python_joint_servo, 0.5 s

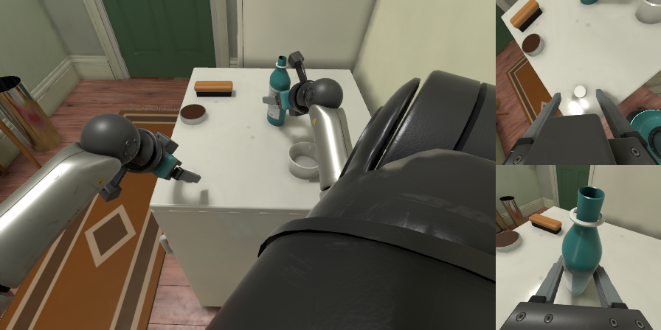R joints 0 20 52 98 -150 58 -18, 365 -597 70, 72 -44 -54, -52 -85 0, 47. L joints 60 -10 -79 71 -128 62 166, 395 -273 57, 19 -51 -84, -98 -3 -20, 69. Torso joints 287. Camera 57 -62 484, 40 -53 -75, -80 -60 0
right.servo_j([-0.007, 0.346, 0.909, 1.712, -2.617, 1.011, -0.318])
right.gripper.move(0.047)
left.servo_j([1.044, -0.181, -1.373, 1.232, -2.232, 1.080, 2.895])
left.gripper.move(0.069)
torso.move(0.287)

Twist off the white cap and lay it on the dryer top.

right.servo_j([-0.007, 0.346, 0.908, 1.706, -2.617, 1.008, -0.320])
right.gripper.move(0.037)
left.servo_j([1.083, -0.107, -1.250, 1.521, -2.236, 1.315, 3.006])
left.gripper.move(0.080)
